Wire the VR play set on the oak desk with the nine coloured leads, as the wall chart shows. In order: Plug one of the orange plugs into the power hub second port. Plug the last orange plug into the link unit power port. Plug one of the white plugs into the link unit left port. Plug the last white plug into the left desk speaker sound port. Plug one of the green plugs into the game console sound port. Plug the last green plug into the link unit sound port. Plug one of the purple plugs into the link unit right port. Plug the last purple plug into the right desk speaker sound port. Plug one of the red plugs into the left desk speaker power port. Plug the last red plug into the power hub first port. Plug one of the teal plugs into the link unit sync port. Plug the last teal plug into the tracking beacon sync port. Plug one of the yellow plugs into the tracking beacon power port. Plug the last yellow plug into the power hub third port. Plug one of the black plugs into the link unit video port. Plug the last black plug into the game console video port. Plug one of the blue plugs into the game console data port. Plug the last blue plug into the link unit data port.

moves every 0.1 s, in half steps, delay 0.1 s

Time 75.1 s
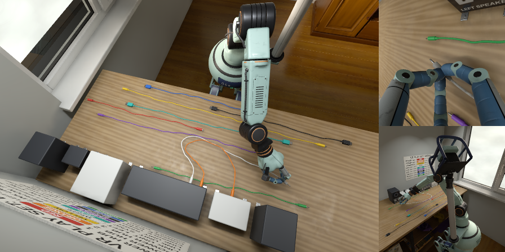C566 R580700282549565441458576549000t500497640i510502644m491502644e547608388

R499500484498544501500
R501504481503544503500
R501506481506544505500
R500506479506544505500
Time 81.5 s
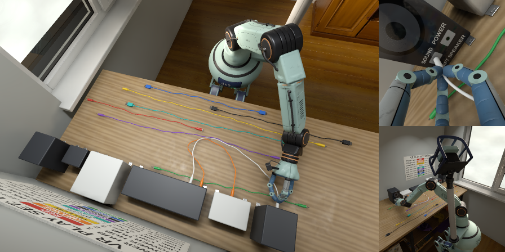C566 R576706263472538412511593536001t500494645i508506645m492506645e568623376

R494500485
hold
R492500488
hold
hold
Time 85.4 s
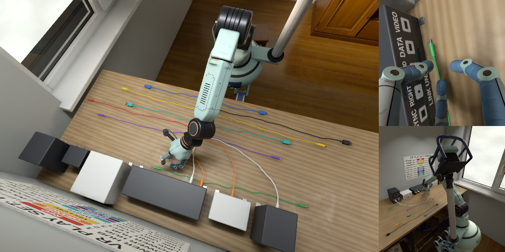C566 R467707303443578475571563531030t500477647i520512647m480511646e530613387

R471500487
R460502484501498502500
R455502482
R455506482
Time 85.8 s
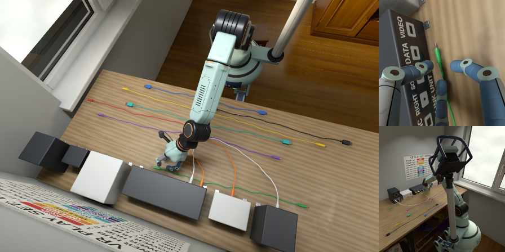C566 R460707300442578475571563532030t500477647i520512647m480511646e526617385

R460512482498500501500
R467520487
R479522492
R491522496
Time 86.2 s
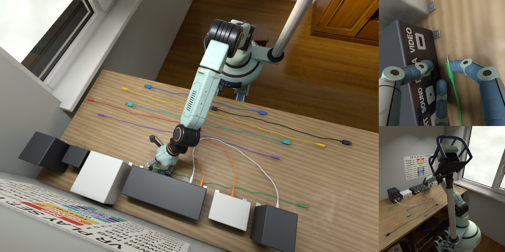C566 R452710297442578475571563532030t500477647i520512647m480511646e522622382

R498516499t500505500i495497500m504498500
R499512498
Rt500505500m504498500
R502504499t500505500i495499500m504499500
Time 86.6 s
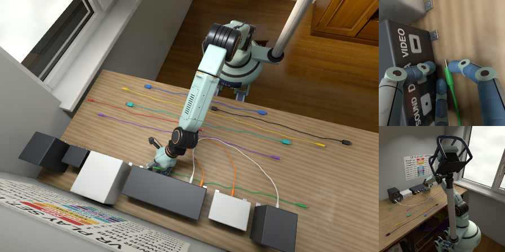C566 R452713296442577474571563531021t500482647i516508646m483509646e522623381

Ri496499500m504499500
R502504501t500502499i496500499m503500499
Rt500504498i493498497m506498497
Ri494498497m506498497
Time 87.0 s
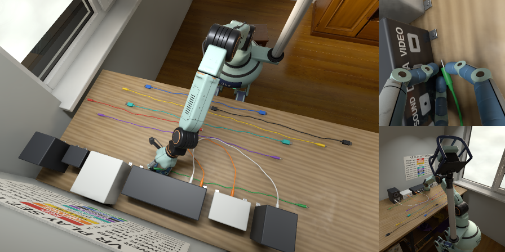C566 R452713296442577474571563532013t500486646i513506646m486506646e522623381

R502502499t500504499i494498498m506498498
Rt500503499i494498498m506498498
Ri494498497m506498498
Rt500499500i496500498m504500499
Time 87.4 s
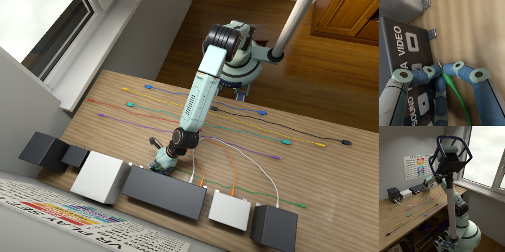C566 R452714296442577474571563532006t500491644i511504645m488505645e522623381

R502498501t500496501i500502500m501502500
R510498505t500494502i503504501m498503501
R517498508t500495502i503504502m498503502
R512502507i502504501m498503501
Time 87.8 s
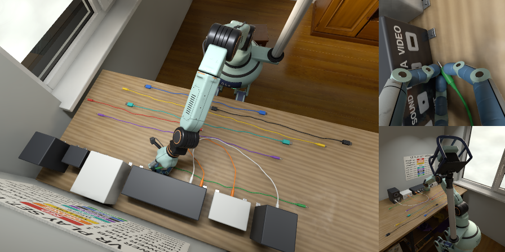C566 R454713297442577474571563531012t500486646i513506646m487506645e523622382

Ri501502501m499502501
R500504500i501502501m499502501
R500504500i502503501
Rm499503501
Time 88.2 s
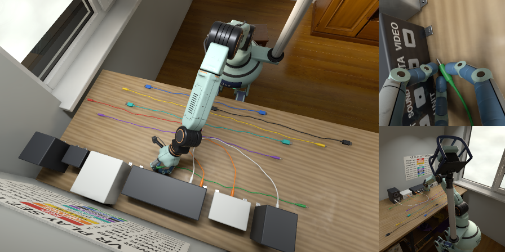C566 R455713298442577474571563531014t500484647i513507646m487507646e523622382

hold
Rt500501500i500502501m500502501
Rt500504498i495499498m505498498
Rt500509496i489495495m511495495
Rt500513494i484492491m516492491
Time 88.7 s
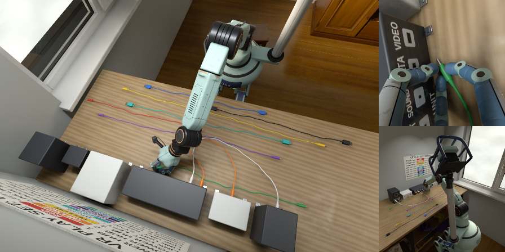C566 R455714298442577474571563532008t500489645i511505645m489505645e523622382

Rt500511494i483492490m517492489
Rt500515490i474488480m526488480
Rt500519486i470485474m530486474
R500496500t500518487
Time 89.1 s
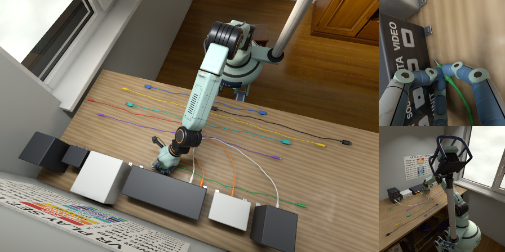C566 R455714298442577474571563532000t500496641i509502644m491502644e523622382

R500492500
R500492500i470486474
R500492500
R500488500
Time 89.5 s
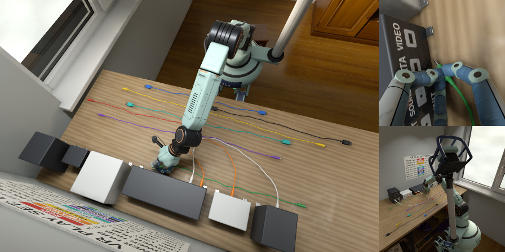C566 R455712298442577474571563532000t500496641i509502644m491502644e523621382

R500484500
R500480500
R500478500
R500478500
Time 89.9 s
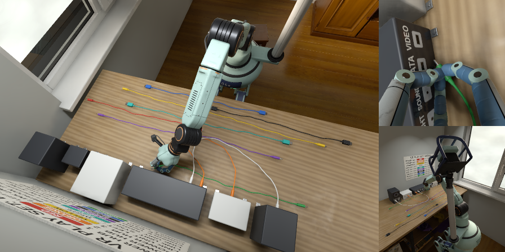C566 R455708298442577474571563532000t500497641i509502644m491502644e524619383

R500478500t500516489
R499486498
hold
R500500500
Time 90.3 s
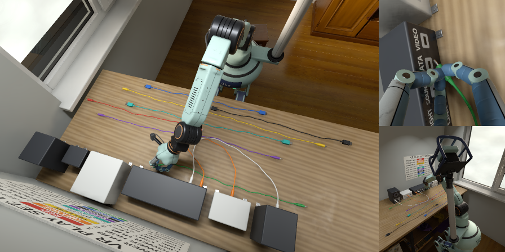C566 R455705298442577474571563532000t500497641i509502644m491502644e524618384

hold
R497498503
R484496517500502500500
R468492534501506502500
R451490547500508508500
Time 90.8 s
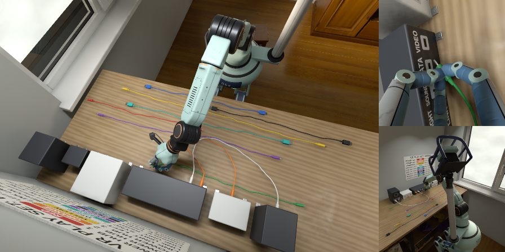C566 R452704300442577475571563531000t500497641i509502644m491502644e523617386

R437490556499508513500
R426492561496506516500
R416496564493504519500
R411498561493502519500
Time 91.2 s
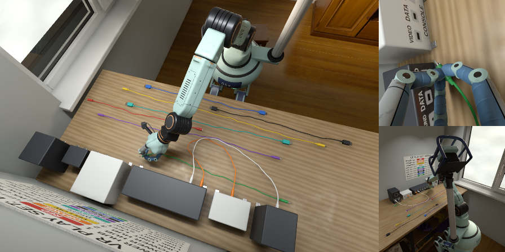C566 R438702313433571476566571526000t500497641i509502644m491502644e520614391

R411498559492502517500
R407500560493502512500
R409500560493500510500
R411500559492500509500
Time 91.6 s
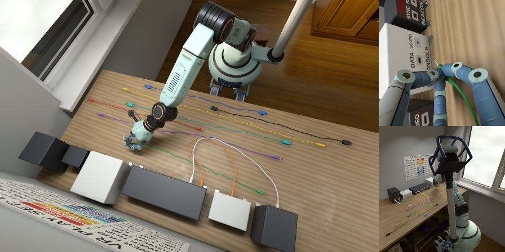C566 R418702325426562474558579521000t500497641i509502644m491502644e512614395

R410500563493500506500
R411500567495500504500
R414498569
R420498571498502501500
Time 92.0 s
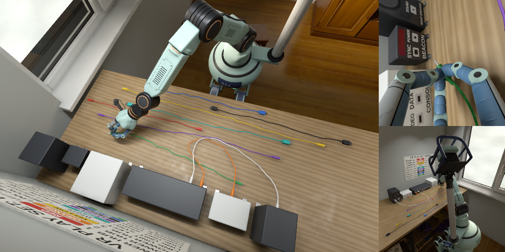C566 R398702339424558471555581518000t500497641i509502644m491502644e503617400

R427500571
R440498561499502498500
R457500552501502498500
R463500559501502498500
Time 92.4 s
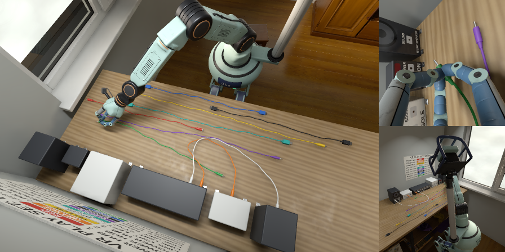C566 R384702354424559471556581517000t500497641i509503644m491502644e496618405

R460500572503502495500
R460500578503502495500
R459502581501502496500
R462502578501502496500
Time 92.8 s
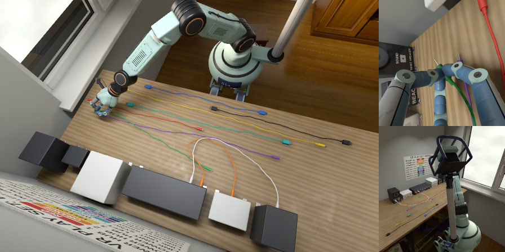C566 R376702369426562474559579517000t500497641i509503644m491502644e491619412

R473502566501502498500
R484500559501502496500
R487502572502502493500
R488504595504504491500
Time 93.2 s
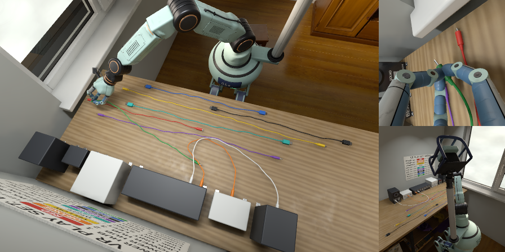C566 R370702383428564475562576517000t500497641i509503644m491502644e488618418

R494504608505506488500
R500504608506506486500
R505504605508506483500
R510504601508508483500
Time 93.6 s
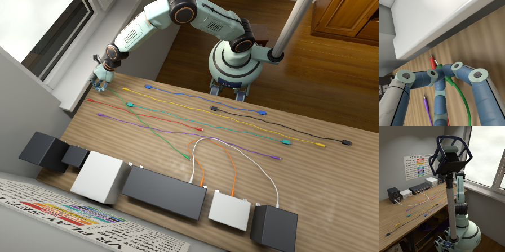C566 R369704407433572480570570518000t500497641i509503644m491502644e486616426

R515504589507512488500
R514504571504512493500
R509504539
R504502513
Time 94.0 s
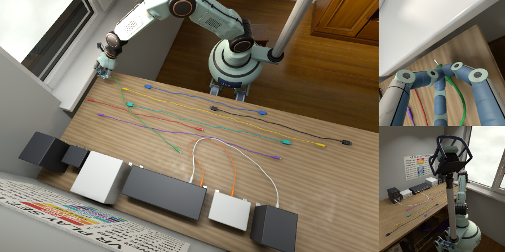C566 R372704424438577488576563514000t500497641i509503644m490502644e487614431

hold
R500500500
R500496500
R504476507
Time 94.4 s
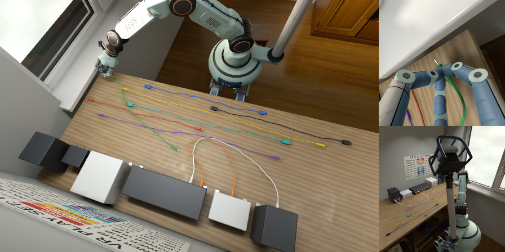C566 R372705425438577488576563515000t500497641i509503644m490502644e487614431

R509454510500496500500
R518434497500486500500
R524426474500476500500
R530430444500470500500
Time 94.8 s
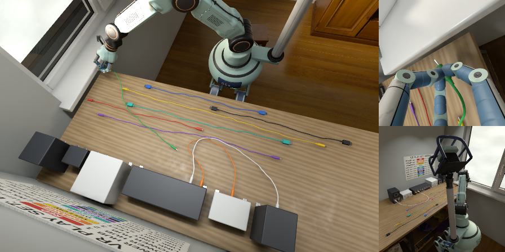C566 R375694425439577484575563520000t500497641i509503644m490502644e493608432

R531444418500468500500
R530460402500466500500
R528470394499466498500
R529480392499466498500
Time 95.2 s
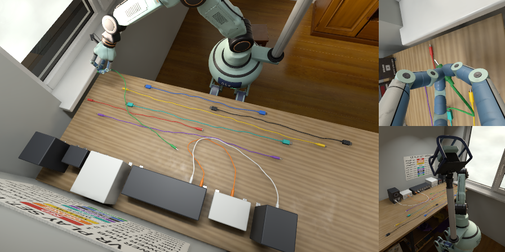C566 R382683406444577470568563537000t500497641i509503644m491502644e499605428

R529488392500466500500
R527494392500466500500
R529498390498466499500
R529506392498466499500
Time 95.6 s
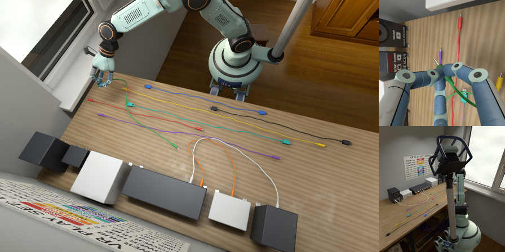C566 R388680382454578458557562554000t500497641i509503644m491502644e499606423

R529512392500466500500
R527520392500466500500
R526528395498466501500
R524534395498466499500
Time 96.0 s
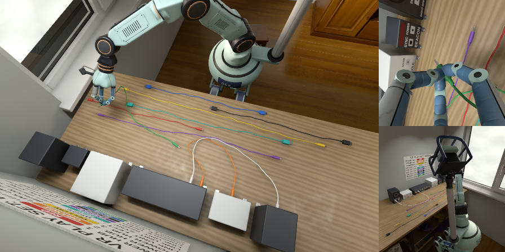C566 R395684358466578448542562567000t500497641i509503644m491502644e495613416

R521540398498466499500
R514550402498468501500
R510558405498468501500
R501558418500474500500
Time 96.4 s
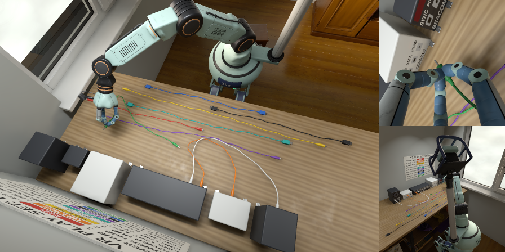C566 R399693336480578441524562575000t500497641i509503644m491502644e488626407

R495554433498480501500
R493544448498490501500
R493534462
R496520478
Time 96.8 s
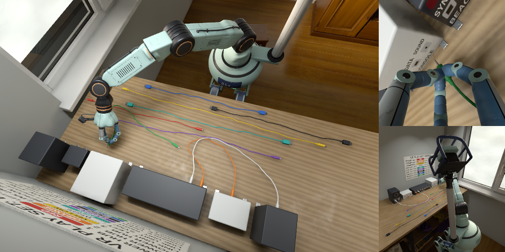C566 R399704323488579439515562577000t500497641i509503644m491502644e481641402

hold
R498500501498500501500
hold
hold
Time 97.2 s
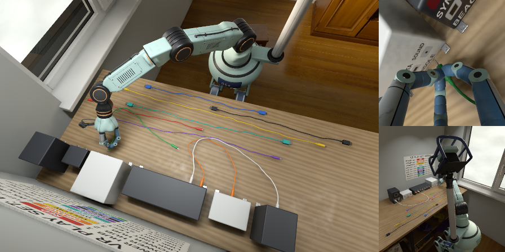C566 R399706321488578439515562577000t500497641i509503644m491502644e481643401

hold
hold
hold
hold
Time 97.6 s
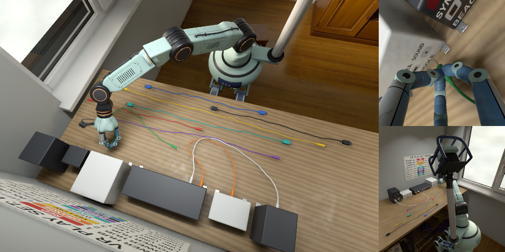C566 R398706321488578439515562577000t500497641i509503644m491502644e481642401

R498500492496498501500
R495500483492498502500
R494500481
R497500482
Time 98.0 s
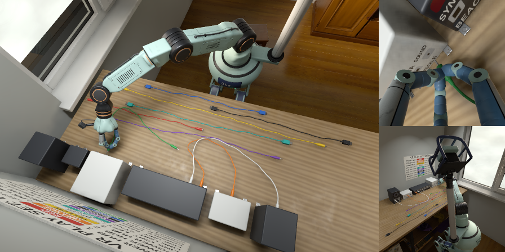C566 R398705319488576436514565575000t500497641i509503644m491502644e480645401

R498500486
R497500488
R497500490
R497500490
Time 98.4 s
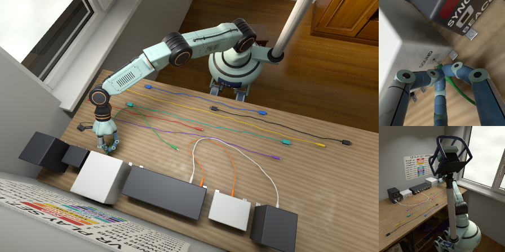C566 R397705316488576436514565575000t500497641i509503644m491502644e479649400

R498500494498500501500
hold
hold
R498502494
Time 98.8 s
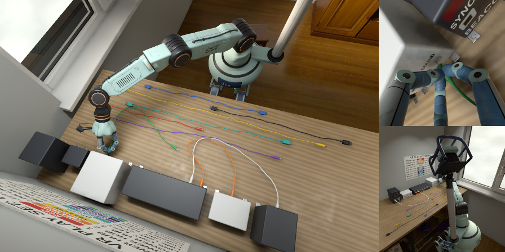C566 R397705315487575436514566574000t500497641i509503644m491502644e479649400

R497502490
R497502490
R497502490
R497500490
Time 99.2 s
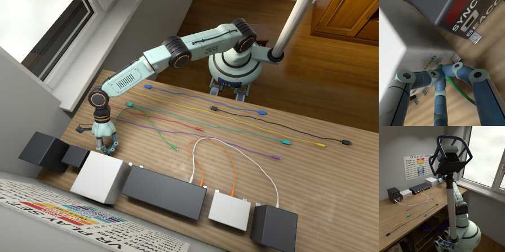C566 R397705314487576436514566574000t500498640i509504644m490502644e478652399

Ri471485474
R498502494500500500500t500507495i478489483m523490483
R501500498498500501500t500494502i494498496m507499496
R503502503490502503500t500484506i506505502m494506502
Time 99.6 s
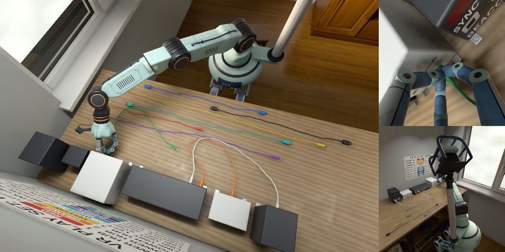C566 R396705314488576436514565574000t500497640i509504644m490502644e478652399

R505502511482504503500t500485506i508507503m493508503
R507506519474506505500t500489504i509507503m492508503
R506508521469508507500i507506502
R507510523463510509500i502501500m498501500
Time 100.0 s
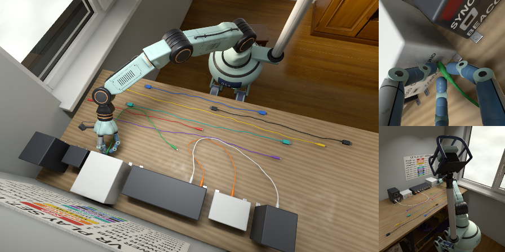C566 R398706316483565426514576563022t500481646i517510647m484509646e482640402

R507512523463510509500t500501500i499499500m501499500
R504512522465508510500t500504499i493496498m506496498
R503508518471506508500t500504500i496498500m504498500
R501504510483504505500t500504500i496498500m504498500
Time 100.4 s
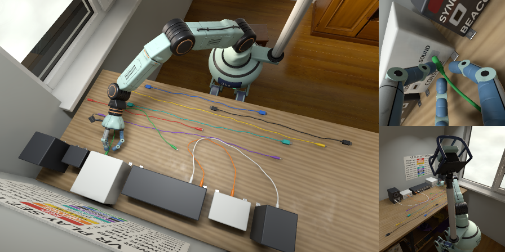C566 R399708320475542413512591541018t500483646i515509646m486508646e483636404

Rt500503499i495497498m504498498
R500500500t500512494i484490491m516491491
Rt500502499i497498499m503498499
Rt500506497i492495495m508495495
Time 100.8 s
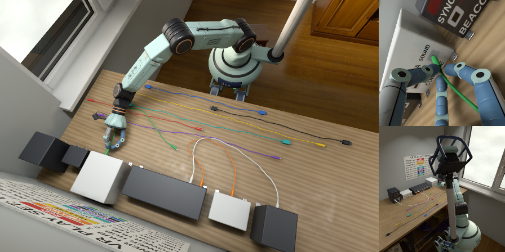C566 R399708321473538411511593536002t500490644i508504643m492504643e482636404

Rt500501500i497499499m503499499
Ri498500499m502500499
Rm502500500
hold
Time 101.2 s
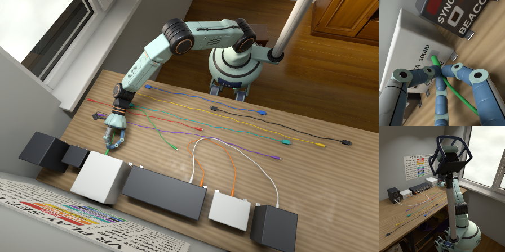C566 R399708321473538411511593536003t500490644i508505644m492504644e482636404

Ri498499499
hold
R499498498500502500500
R498498494
R499498490
R500498485
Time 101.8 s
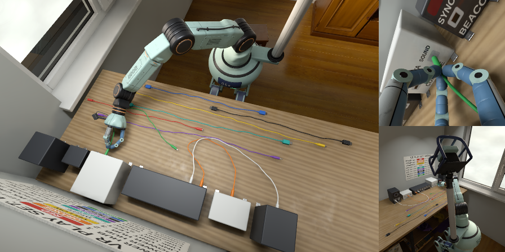C566 R399707321472538412511593536003t500491644i509505644m493505644e483636404

R499498482
R498498480
R498500478
R498500478i497498499m502498499
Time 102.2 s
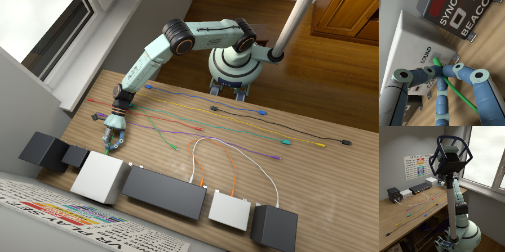C566 R398707319472538412511593536003t500491644i509505644m492505644e483637403

Rt500501500i496497498m504497498
Rt500500501i494496497m506495497
Ri493495496m507495496
Rt500501501i492494496m508494496
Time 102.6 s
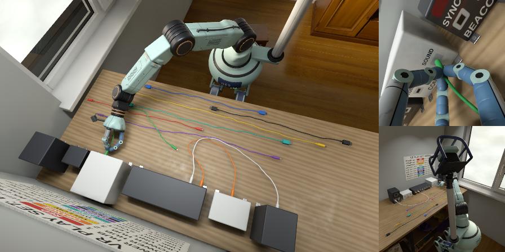C566 R398707318472538412511593536003t500494642i509507644m492506645e483637403

Rt500502500i491494495m509494495
Ri490493494m510493494
Rt500503499i489492494m511492493
Rt500504498i488492493m512492492
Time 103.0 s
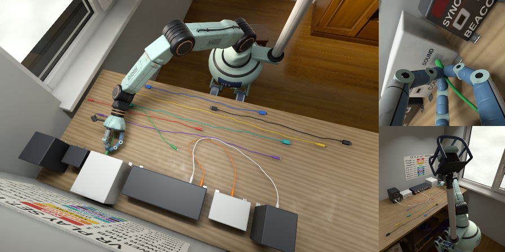C566 R398707318472537412511593536002t500494642i509507645m492506645e483637403

Rt500505498i487491492m513491492
R501502487i486491491m514491491
R500502485t500506497i485490490m515490490
R499502482t500507497i484490489m516489489
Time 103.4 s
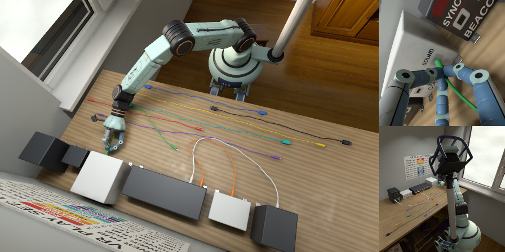C566 R398707318472537412511593536001t500495642i509506645m492506645e483637403

Rt500507496i483489488m517489488
hold
Rt500509495i481488487m518488486
Rm519488486
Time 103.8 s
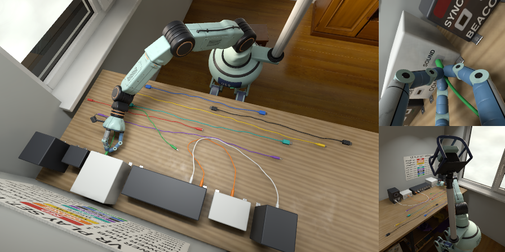C566 R398706317472537412511593536000t500495642i509506644m492506645e483638403

Ri480488486
R502502493t500504498i486492491m513491491
R503502497t500494502i498499498m501498498
R503502497t500486505i507504502m492504502
R502500499t500485505i508505502m491505502
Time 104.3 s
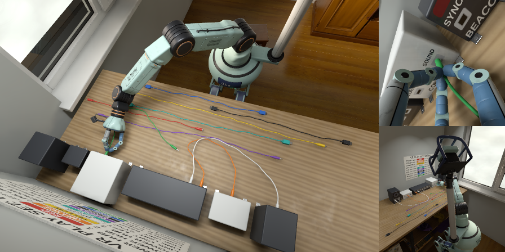C566 R398707317472537412511593536006t500491643i511506645m490505645e483637403

R502496501t500486504i508505502m491505502
R503490510t500496501i504502501m496502501
R511476524
R519464538500496500500t500502499
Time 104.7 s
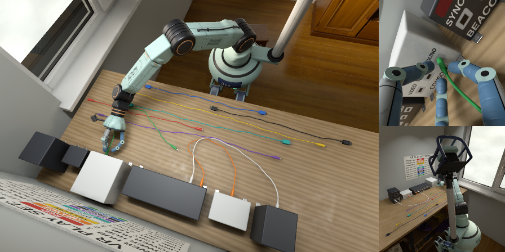C566 R400704320472538412511593536025t500479647i517510646m483510647e484634404

R531456549507480502500i499500500
R546456558516462506500t500501500
R567464558521448507500
R582474553525442507500t500504500i497498500m503498500
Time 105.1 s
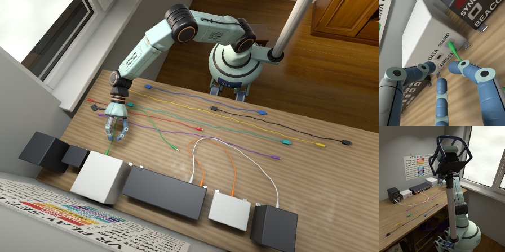C566 R410696331492545411498589545023t500480647i517510646m483510647e487624411

R594484544527438507500t500506497i492495496m509495496
R601488533527436507500t500503500i498498500m503499500
R607492517527436507500t500507497i491495495m509495495
R608494500527436507500t500497501i503502501m498501501
